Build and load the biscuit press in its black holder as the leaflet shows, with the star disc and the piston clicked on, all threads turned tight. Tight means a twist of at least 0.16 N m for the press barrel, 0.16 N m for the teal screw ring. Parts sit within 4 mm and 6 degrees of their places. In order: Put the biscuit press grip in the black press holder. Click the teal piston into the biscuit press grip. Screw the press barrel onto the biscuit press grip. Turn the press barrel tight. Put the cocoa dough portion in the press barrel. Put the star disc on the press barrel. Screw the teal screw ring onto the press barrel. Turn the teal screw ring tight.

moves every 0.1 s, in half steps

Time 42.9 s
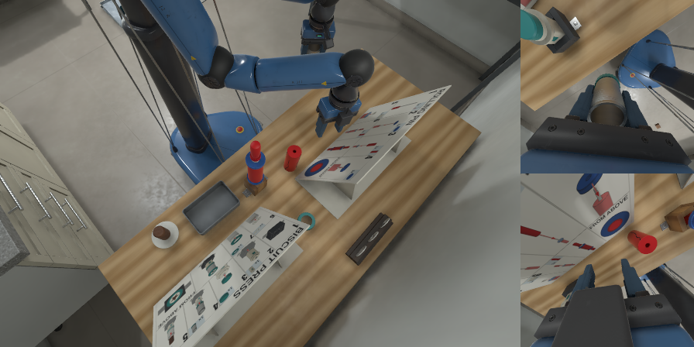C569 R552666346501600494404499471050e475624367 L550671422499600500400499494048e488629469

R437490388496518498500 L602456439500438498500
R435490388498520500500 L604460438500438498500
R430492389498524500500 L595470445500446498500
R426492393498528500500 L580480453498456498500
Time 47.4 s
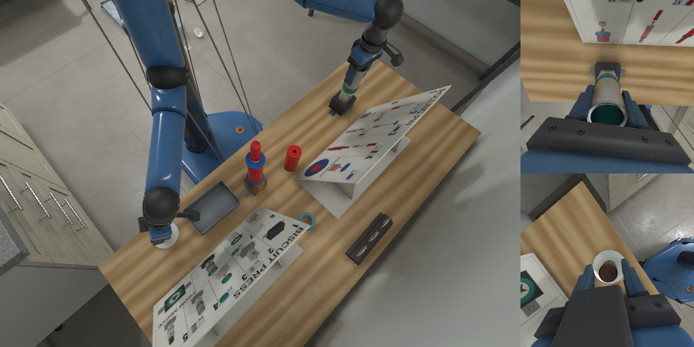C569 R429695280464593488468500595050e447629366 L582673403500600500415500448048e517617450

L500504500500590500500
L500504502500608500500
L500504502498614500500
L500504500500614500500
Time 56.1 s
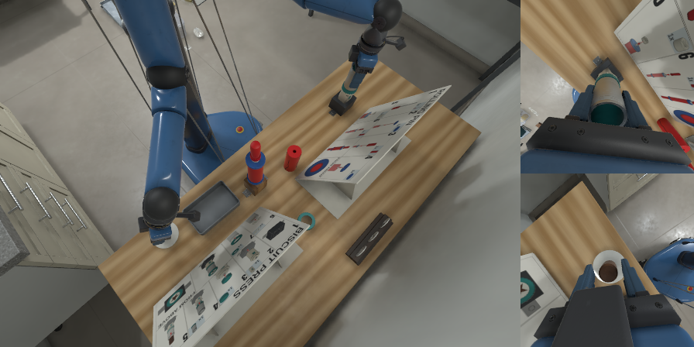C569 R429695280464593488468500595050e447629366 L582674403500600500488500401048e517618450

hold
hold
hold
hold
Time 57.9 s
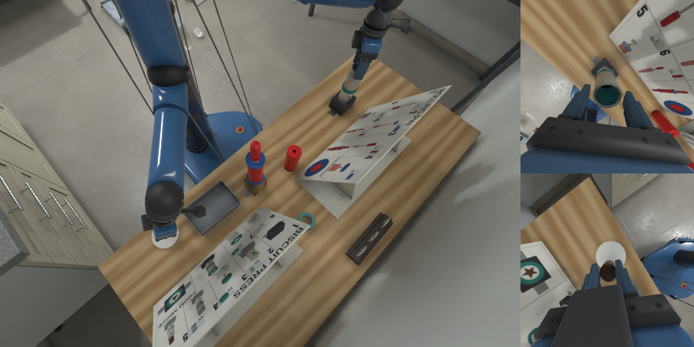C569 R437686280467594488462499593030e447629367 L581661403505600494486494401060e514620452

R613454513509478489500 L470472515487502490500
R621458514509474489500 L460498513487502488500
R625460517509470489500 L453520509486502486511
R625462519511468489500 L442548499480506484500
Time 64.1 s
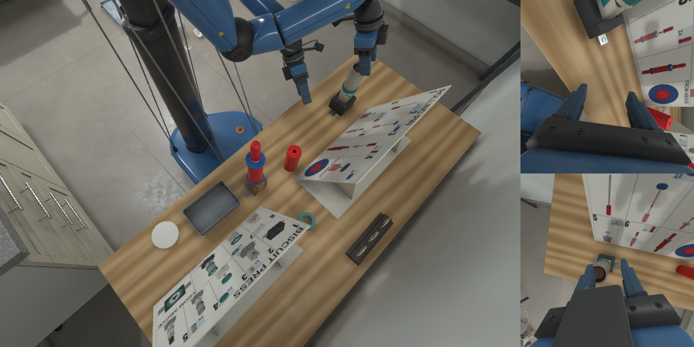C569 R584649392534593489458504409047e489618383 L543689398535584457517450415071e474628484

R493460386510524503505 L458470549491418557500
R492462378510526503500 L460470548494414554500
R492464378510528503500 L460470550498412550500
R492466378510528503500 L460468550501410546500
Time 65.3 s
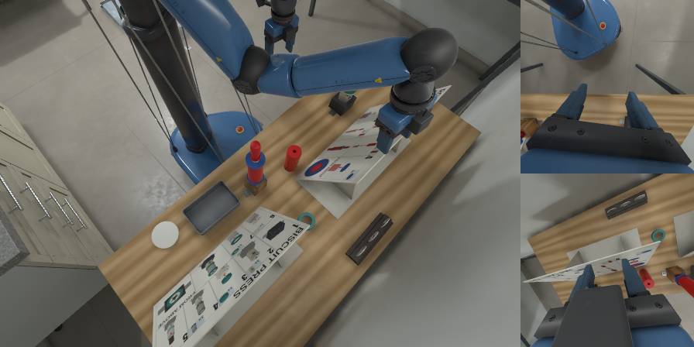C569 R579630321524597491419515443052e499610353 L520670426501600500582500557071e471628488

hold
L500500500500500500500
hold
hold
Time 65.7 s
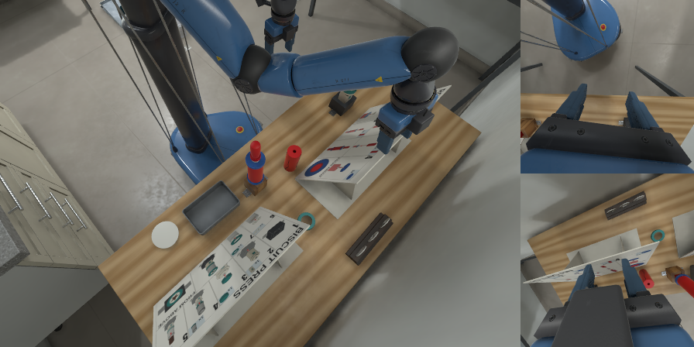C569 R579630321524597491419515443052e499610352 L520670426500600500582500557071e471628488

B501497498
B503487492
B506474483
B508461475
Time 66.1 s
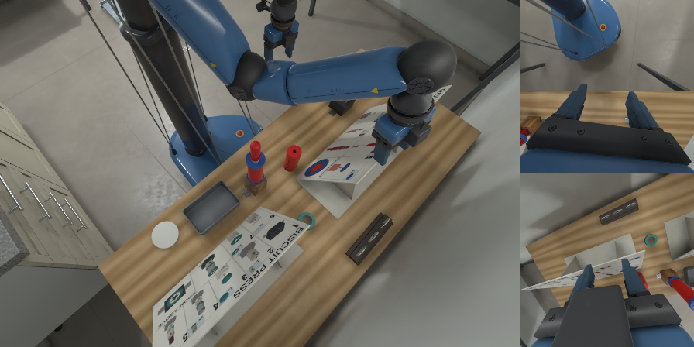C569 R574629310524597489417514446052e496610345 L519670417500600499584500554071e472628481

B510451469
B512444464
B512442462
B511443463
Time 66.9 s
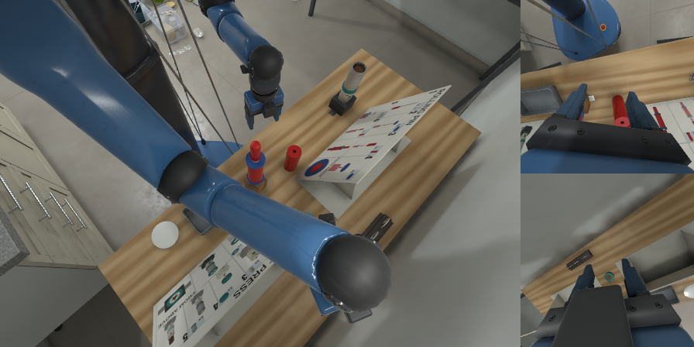C569 R539630241522597486408515464052e470610293 L506670358500600501593499537071e473628430

B502491493
hold
hold
hold
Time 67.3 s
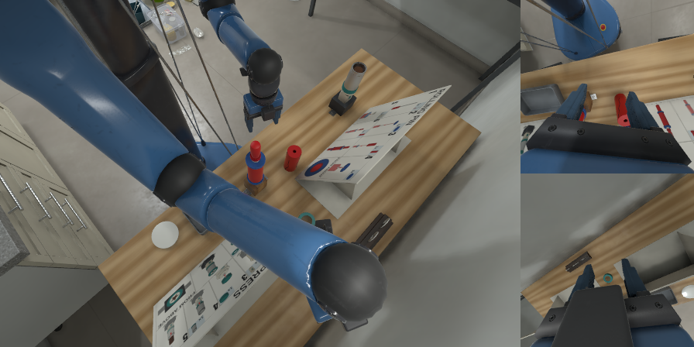C569 R539630241521597485408515464052e468610290 L506670357500600500593500536071e473628428

hold
hold
hold
hold
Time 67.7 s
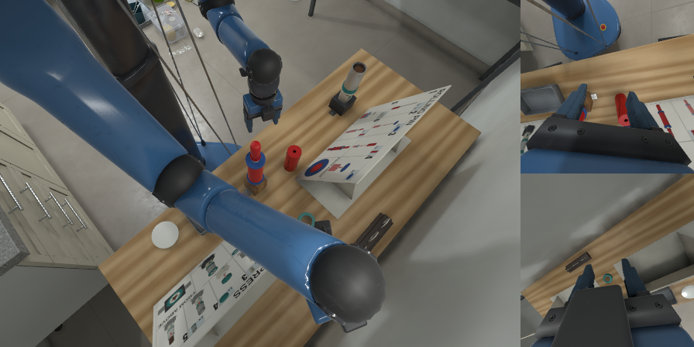C569 R538630240521597486408515464052e468610290 L506670356500600500593500536071e473628428

hold
hold
hold
R500508500e500510500 L500508500e500510500
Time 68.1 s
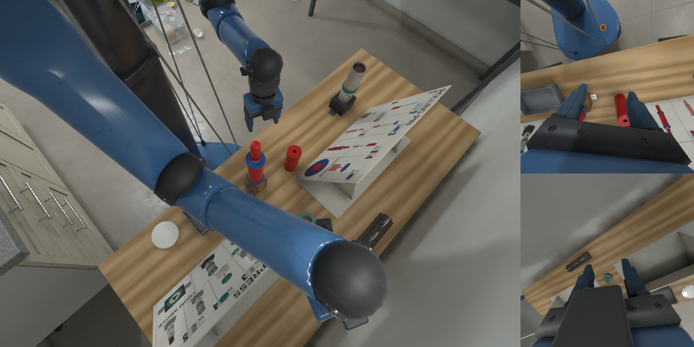C569 R539630241521597485408515464052e468610290 L506670357500600500593500536071e473628428

R498526498e500524500 L498524498e500524500
R498540498e498538500 L498538498e500536500
R500548498e498542502 L500548500e500540502
R500548500e498542502 L502550500e500540502
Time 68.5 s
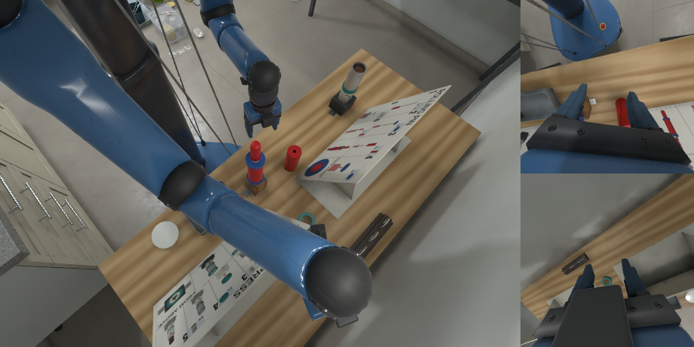C569 R538640240521597486408515464052e468617290 L506680357500600500593500536071e473635428

R500542502e498540500 L500544502e500540500
R500538502e500540500 L500538502e500540500
R500536500e502538500 L500536500e500540500
R500530500e502536498 L498530500e500540498
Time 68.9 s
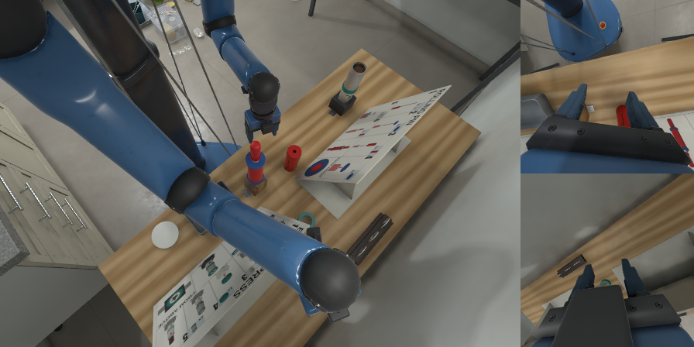C569 R538649240521597485408515464052e467626290 L506689357500600500593500536071e473644428

R500518500e504528496 L498518500e500532498
L500506500
hold
hold
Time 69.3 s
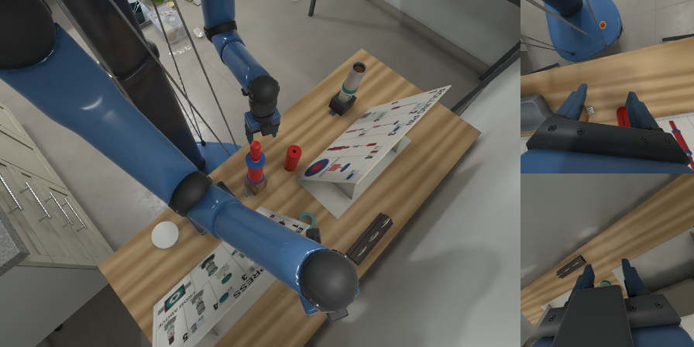C569 R539650240521597485408515464052e468630290 L506690357500600500593500536071e473648428

hold
hold
L509488489494474501500
L523474478488444503500
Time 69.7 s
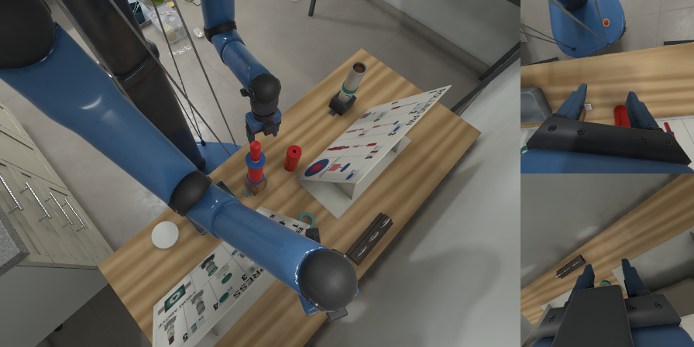C569 R538650240521597485408515464052e468630290 L507688355500600497587502549071e473648427

L532464468483420506500
L537456462479402512500
L539452458478396520500
L542450455479396526500
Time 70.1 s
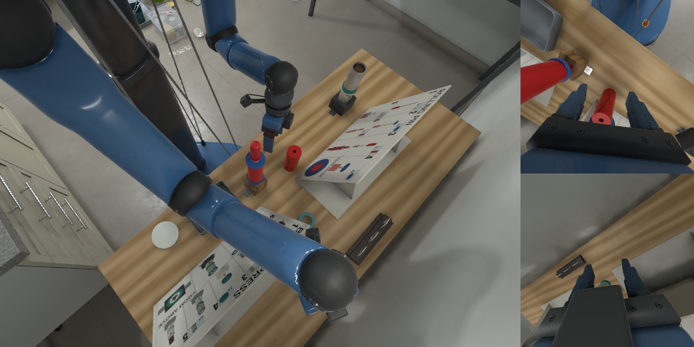C569 R538650240521597485408515464052e468630290 L516678347497598480530520593071e474648421

L540452450482398532500
L541454444483400538500
L542460434489400541500
L539466422495400540500
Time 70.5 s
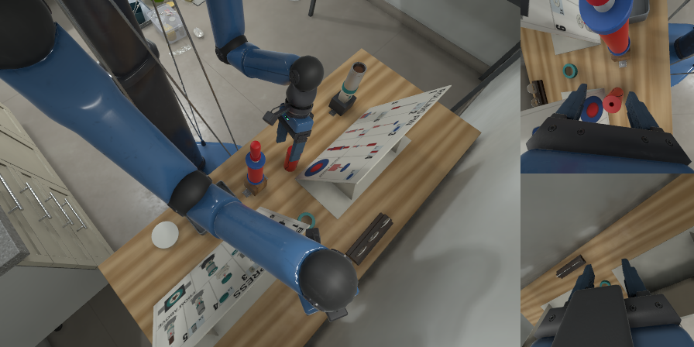C569 R538650241521597485408515464052e468630290 L525669333491593465450526582071e482649410

L533474411504402531500
L524480402513404524500
L518484397518404518500
L518488397521406511500
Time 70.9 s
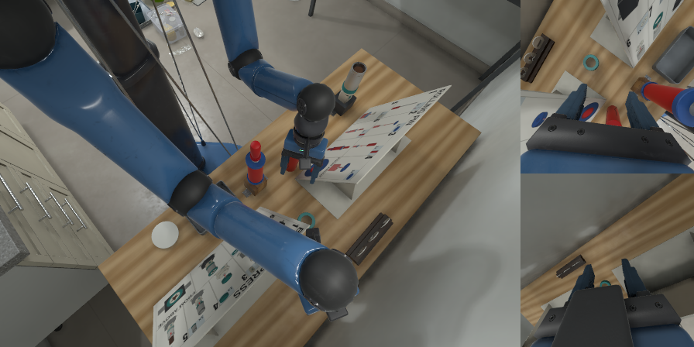C569 R538650241521597485408515464052e468630290 L531665311499596471404507527071e493645392

L527492409524416501500
L539496422531428496500
R500500500 L541500440532466498500
L535504456532508504500
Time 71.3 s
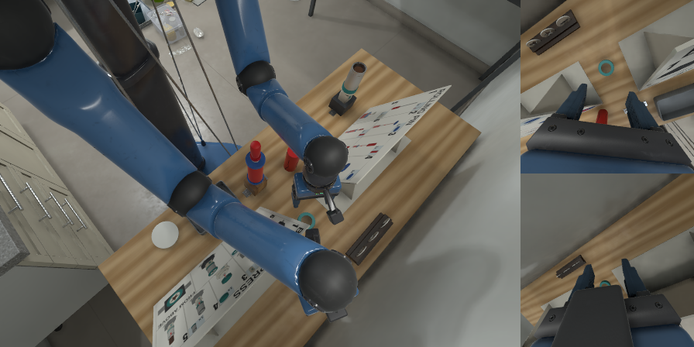C569 R538650240521597485408515464052e468630290 L538665295507600496401507491071e501634368

L528514465529544513500
L522524470523568523500
L512532479513564524500
L505540489506550521500
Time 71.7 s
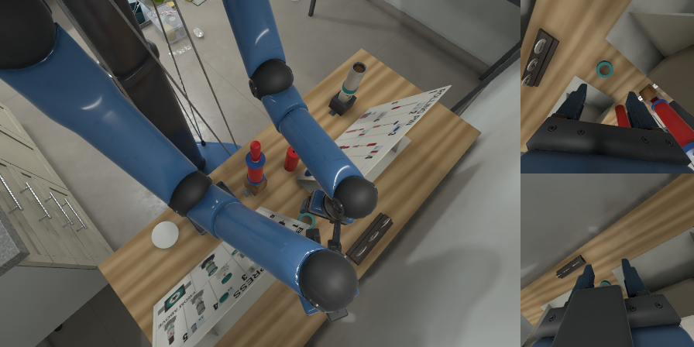C569 R538650240521597485408515464052e468630290 L542671289493599511406490534071e510620354

L502560498498528514500
L500578504493506505500
L495586507491486495500
L495582509489470489500
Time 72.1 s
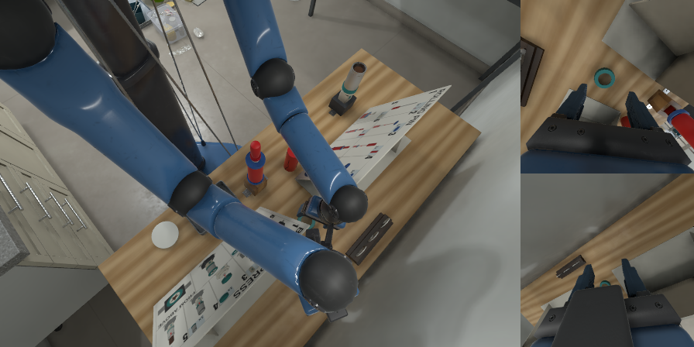C569 R538650240521597485408515464052e468630290 L542688289491599507407489535071e511620355

L497574512488462484500
L499564512490462483500
L499540508493474489500
hold
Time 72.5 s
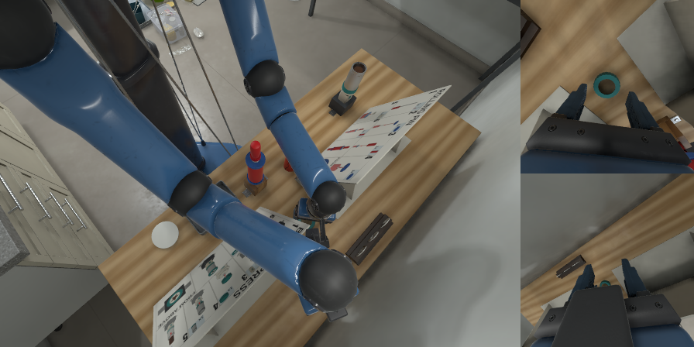C569 R538650240521597485408515464052e468630290 L542699291500600500401500513071e506628361

hold
L500522500
L500544502
L500548502
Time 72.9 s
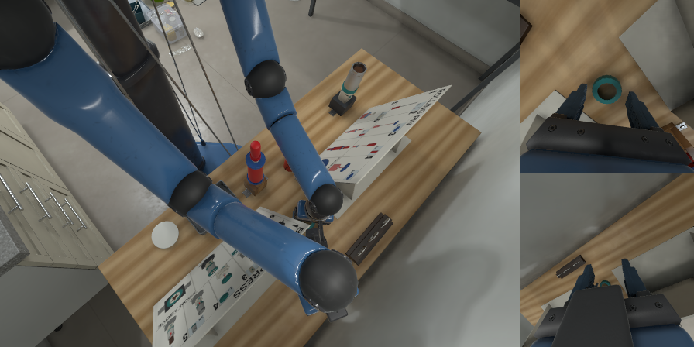C569 R538650240521597485408515464052e468630290 L542706292500600500401500513071e507627361

L500540500
L500522500
hold
hold
L500498500
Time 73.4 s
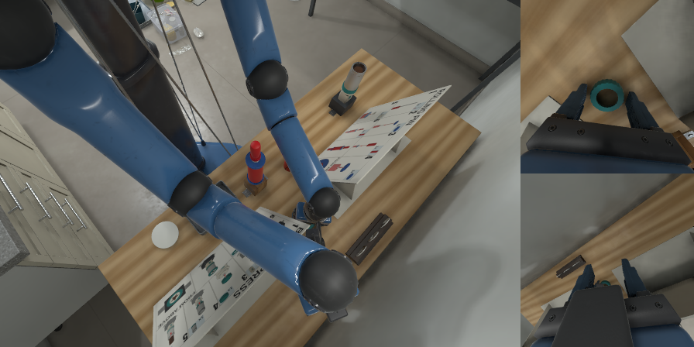C569 R538650240521597485408515464052e468630290 L542710291500600500401500513071e508625359

L500498500500500500480
hold
L500500500
hold
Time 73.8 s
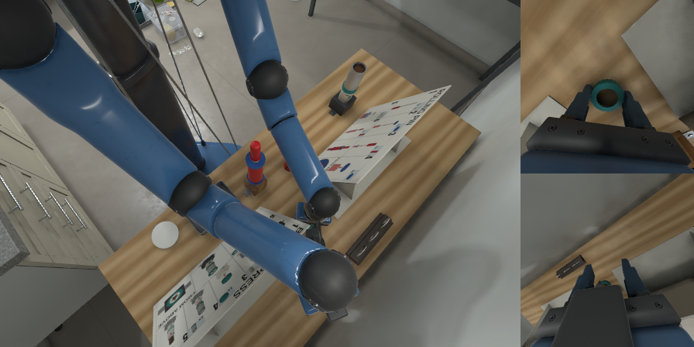C569 R538650240521597485408515464052e468630290 L542710291500600500401500513055e508625359

hold
hold
R498494500498500498500 L500496500500500500494
R490474501491502491500 L500474500
R476452501482502482500 L498452500
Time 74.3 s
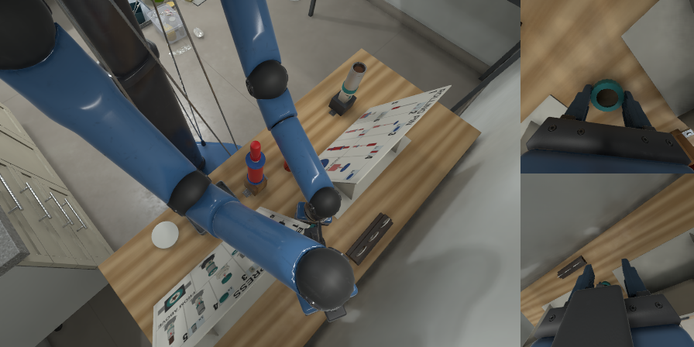C569 R538648240524595482408517464052e467631291 L542707291500600500401500513055e507626360

R449436502473504473500 L496442500500502502500
R425426503466508464500 L496438500500504504500
R409426507463510457500 L496436498499502506500
R398430508461510455500 L496434496499502506500
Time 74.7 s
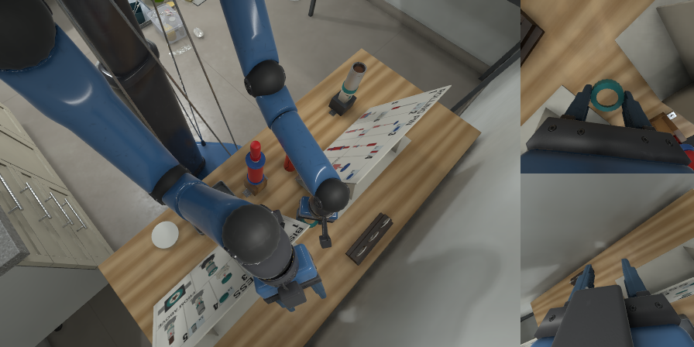C569 R523632241546579459413532463052e450642300 L542694291497600499401497514055e507628362

R407446507464508460500 L495432495499500506500
R425466507471506468500 L492434497497494506500
R449490506480504478500 L490432501494486501500
R471510503486504484500 L487432505493478495500
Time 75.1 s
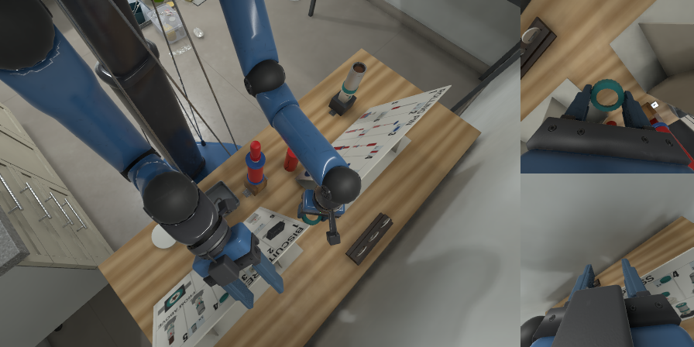C569 R506624243561555442420544458052e429648316 L540679290495600496401495510055e506629363

R488514501491502491500 L484436514489470491500
L483444526487466488500
L484460548485468488500
L486474571484472486500
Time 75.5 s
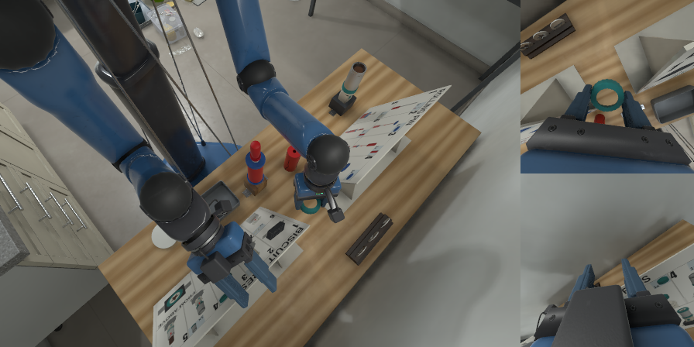C569 R504626243562550440422546457052e424649321 L536666297505599485401503486055e500636372

L495490596486476486500
L507502616489478487500
L520510625495478491500
L530516624499480494500
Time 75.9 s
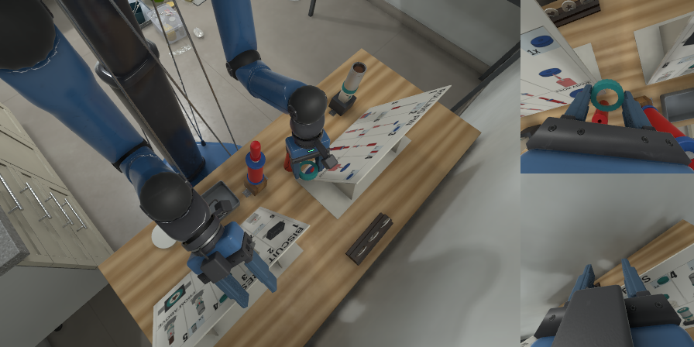C569 R504626243562550440422546457052e424649320 L537665320517596478406510469055e491646394

R500500500 L538524623504482496500
L540530622506482499500
L536540619508484501500
L533550617508484501500
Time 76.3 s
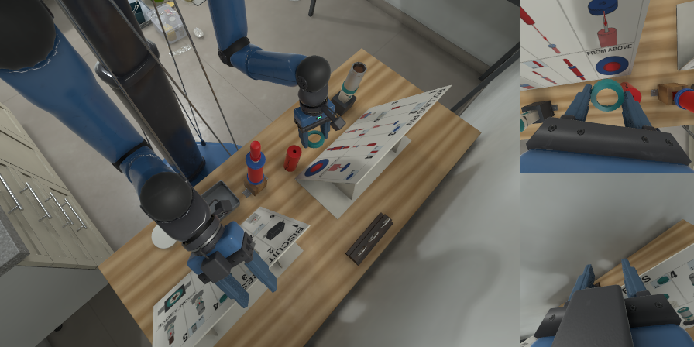C569 R504626243562550440422546457052e424649321 L545672347520597484411511457055e484649409

L529560612506484499500
L525568610506486499500
L522574605504486498500
L520576601500486496500
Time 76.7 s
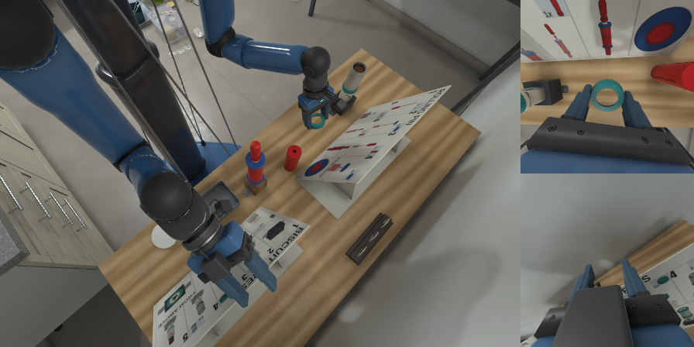C569 R504626243562550440422546457052e424649321 L551686371521597489416513447055e473649418

L518566587500488496500
L512552568502490496500
L507532541
L502514514500498498500
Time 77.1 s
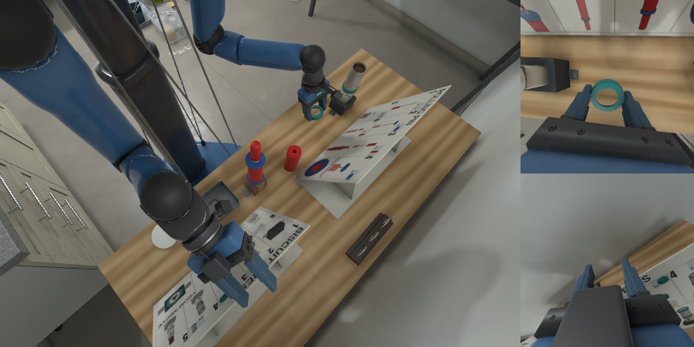C569 R504626243562550440422546457052e424649321 L554697386524597491420515442055e465648419

hold
L500500500
hold
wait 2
R498500498
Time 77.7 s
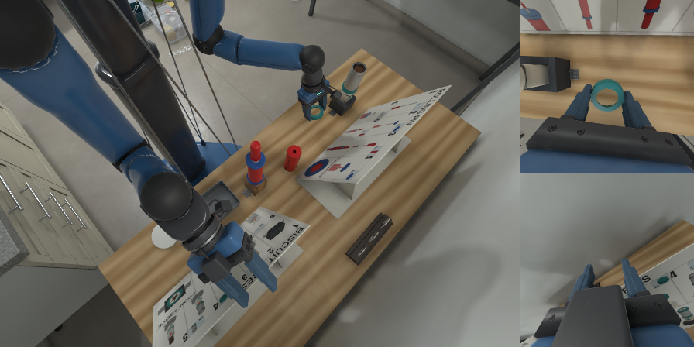C569 R504626243562550440422546457052e424649321 L554697386525596491420515441055e465648419

hold
hold
hold
B500499501
B499498508
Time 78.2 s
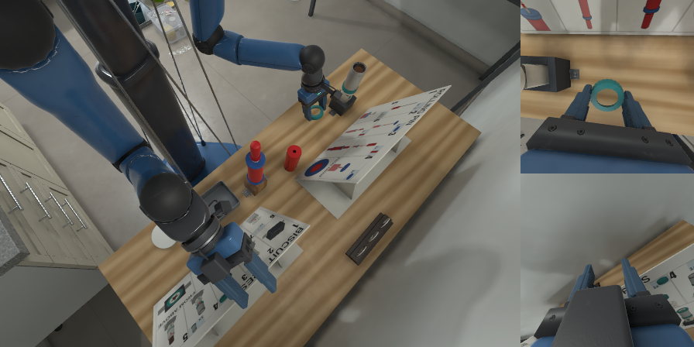C569 R504626243562550440422546457052e424649320 L554697386525596491420515441055e465648419

R500500500 B498497520
B497495532
B496492542
B495491551
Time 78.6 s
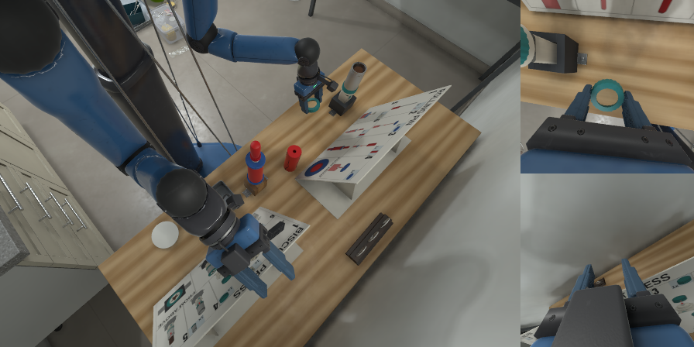C569 R514626249567550446426546450052e427649318 L551698396525596493426515434055e459648420

B494490559
B494488566
B494487571
B493487575
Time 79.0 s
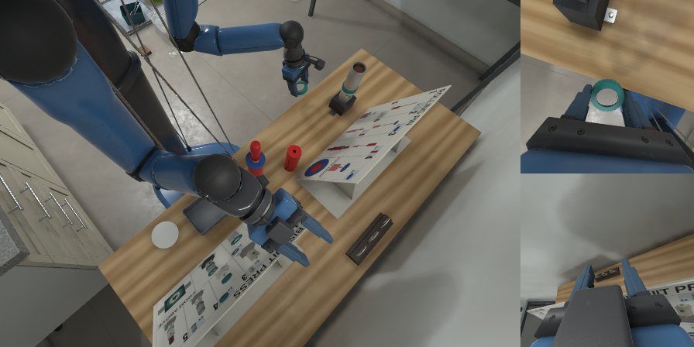C569 R534626264577550460438546436052e434649315 L540697416526596498441515421055e445648421

B493487576
B493487575
B493487573
B494488569
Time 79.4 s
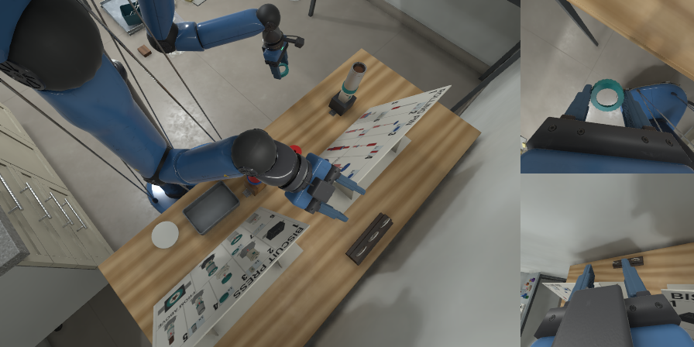C569 R552626287584550479454546424052e443649313 L523697436526596504461515409055e429648419

B495489562
B495490554
B495492546
B496494536
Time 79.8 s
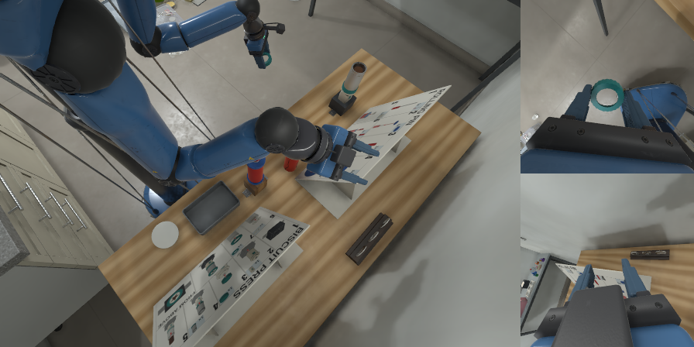C569 R562627305586550494468546417052e450649313 L507697447525596509477515404055e418648415

B498496525
B499498513
hold
hold
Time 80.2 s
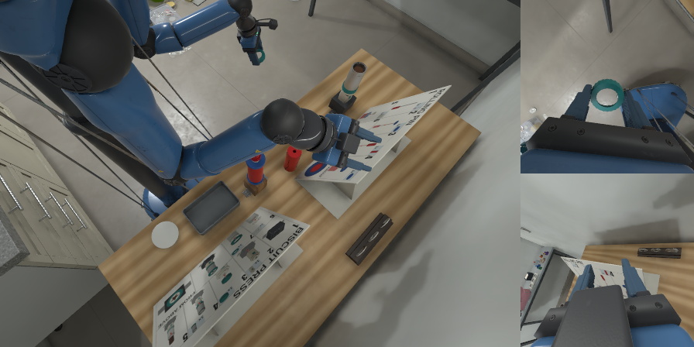C569 R564626311587550498472546416052e452649314 L503697450524596510482515403055e415648413

hold
hold
R498504468509502505500
R498510435521506511500
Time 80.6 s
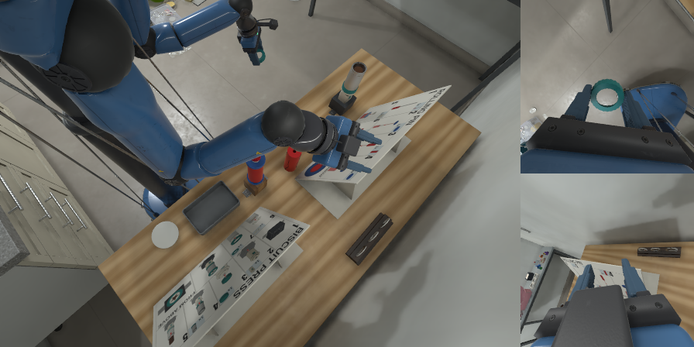C569 R564627309586551499471548417052e453649313 L503697450524596510482515403055e415648414

R504524414530516522500
R515540405535524530500
R531562411540534537500
R541578424545544542500
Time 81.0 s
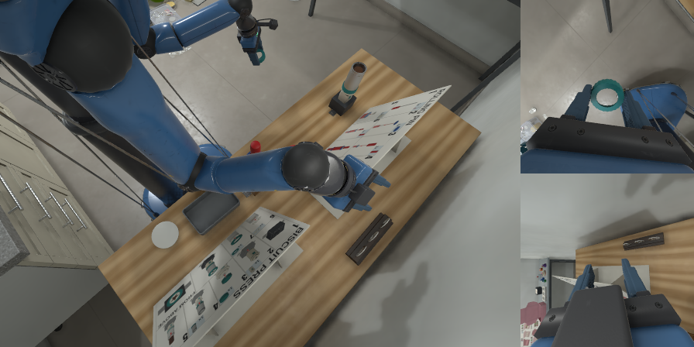C569 R567636289573568501446558439052e466647308 L503697450524596510482515403055e415648414

R539578442546548538500
R533570458544546535500
R527556477543542541500
R523546491538534551500
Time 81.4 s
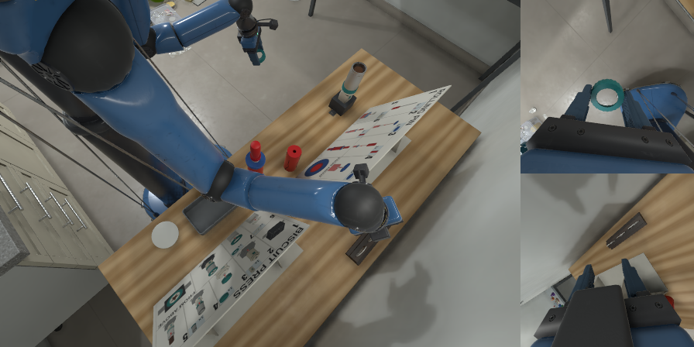C569 R575652279550586507415550484052e482642301 L503697450524596510482515403055e415648414

R524550503525518557500
R527560511514500556500
R531580514501474542500
R533596510491452527500
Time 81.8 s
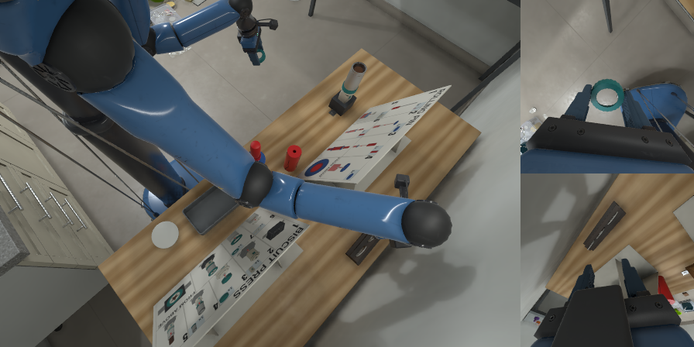C569 R581666280513598517402515488052e501631296 L503697450524596510482515403055e415648414

R534600506487438509500
R532592500485432494500
R527576495483436488500
R521556492486444486500
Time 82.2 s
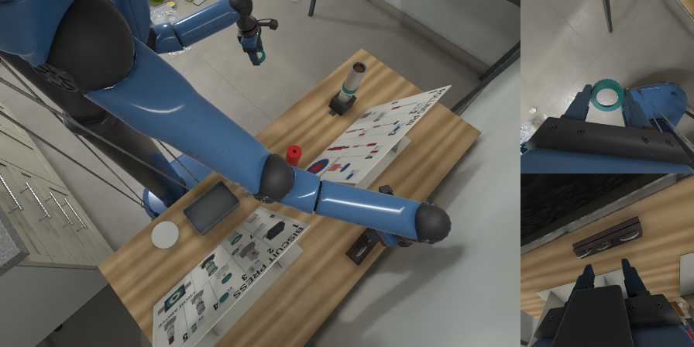C569 R588686281504599510418509443052e509625297 L503697450524596510482515403055e415648414

R513530493491466489500
hold
R500502500500498498500
hold
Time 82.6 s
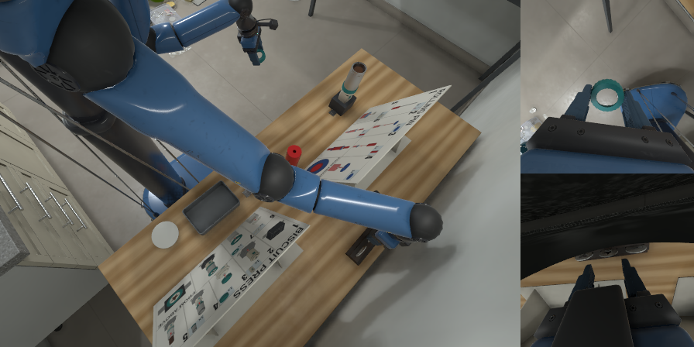C569 R590690280507599507429510431052e509625297 L503697450524596510482515403055e415648414

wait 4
R500498502
hold
hold
R500500500
hold
R500514500
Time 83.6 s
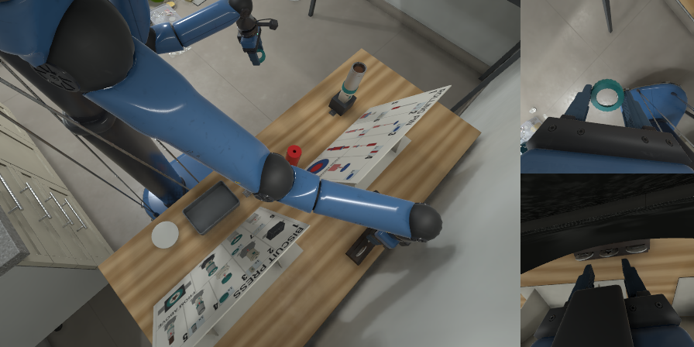C569 R590690280507599508429511431052e509625297 L503697450524596510482515403055e415648414

R500542502500498500500
R500560502
R500562500
R500546500
